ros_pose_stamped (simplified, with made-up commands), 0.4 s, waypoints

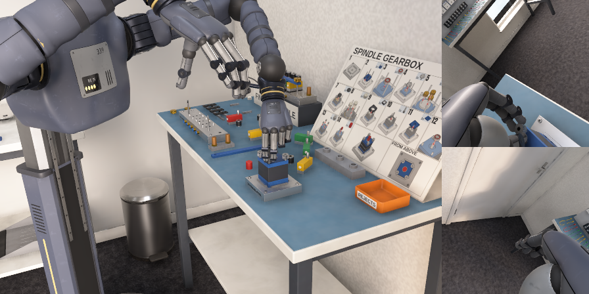R 559 -182 384, 0 0 -100, 100 0 0, 96, tips 15 -12 123, 21 106 124, 4 106 125, -13 107 122, -28 104 102. L 504 163 110, 0 1 -100, -47 88 1, 7, tips 15 -36 124, 24 -59 125, 6 -57 125, -10 -41 57, -22 -41 52. Base. Camera 939 -806 575, -47 80 -38, 87 49 -5
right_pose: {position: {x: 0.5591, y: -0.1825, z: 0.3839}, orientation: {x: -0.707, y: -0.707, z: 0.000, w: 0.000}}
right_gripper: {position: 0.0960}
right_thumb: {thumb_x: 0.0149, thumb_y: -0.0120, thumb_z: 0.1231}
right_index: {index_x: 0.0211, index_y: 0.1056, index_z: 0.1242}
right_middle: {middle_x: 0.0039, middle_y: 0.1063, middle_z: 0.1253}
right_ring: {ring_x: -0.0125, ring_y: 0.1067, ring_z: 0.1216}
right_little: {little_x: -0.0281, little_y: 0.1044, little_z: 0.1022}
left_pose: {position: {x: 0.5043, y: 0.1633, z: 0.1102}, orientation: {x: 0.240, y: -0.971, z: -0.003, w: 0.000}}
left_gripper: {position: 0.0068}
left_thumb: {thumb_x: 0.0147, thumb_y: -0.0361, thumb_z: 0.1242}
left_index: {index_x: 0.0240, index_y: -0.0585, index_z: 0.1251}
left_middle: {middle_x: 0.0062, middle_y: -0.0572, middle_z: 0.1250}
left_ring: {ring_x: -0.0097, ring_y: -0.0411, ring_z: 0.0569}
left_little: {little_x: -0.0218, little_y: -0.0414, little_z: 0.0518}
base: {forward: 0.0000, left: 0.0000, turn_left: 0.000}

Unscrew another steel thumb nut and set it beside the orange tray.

right_pose: {position: {x: 0.5594, y: -0.1830, z: 0.3834}, orientation: {x: -0.707, y: -0.707, z: 0.000, w: 0.000}}
left_pose: {position: {x: 0.5030, y: 0.1619, z: 0.1099}, orientation: {x: 0.435, y: -0.901, z: -0.003, w: 0.004}}
left_gripper: {position: 0.0000}
left_thumb: {thumb_x: 0.0161, thumb_y: -0.0475, thumb_z: 0.1207}
left_index: {index_x: 0.0229, index_y: -0.0543, index_z: 0.1237}
left_middle: {middle_x: 0.0059, middle_y: -0.0523, middle_z: 0.1230}
left_ring: {ring_x: -0.0107, ring_y: -0.0428, ring_z: 0.0553}
left_little: {little_x: -0.0216, little_y: -0.0414, little_z: 0.0513}
base: {forward: 0.0000, left: -0.0001, turn_left: 0.000}
